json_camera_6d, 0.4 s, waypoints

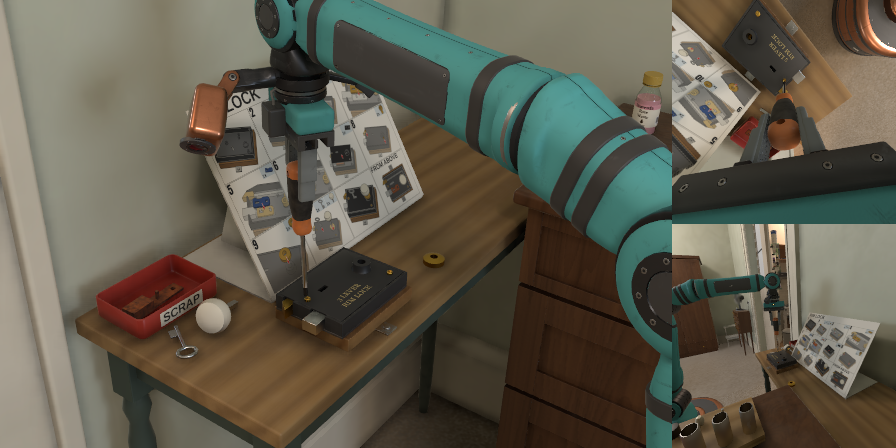R -45 -50 1082, -1 87 50, 37 47 -80, 31. Base. Camera 725, 1 -87 -50
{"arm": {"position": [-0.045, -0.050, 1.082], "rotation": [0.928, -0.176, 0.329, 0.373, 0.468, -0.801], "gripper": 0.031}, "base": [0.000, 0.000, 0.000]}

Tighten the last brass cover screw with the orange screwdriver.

{"arm": {"position": [-0.040, -0.043, 1.081], "rotation": [0.151, -0.491, 0.858, 0.988, 0.086, -0.125], "gripper": 0.000}, "base": [0.000, 0.000, 0.000]}
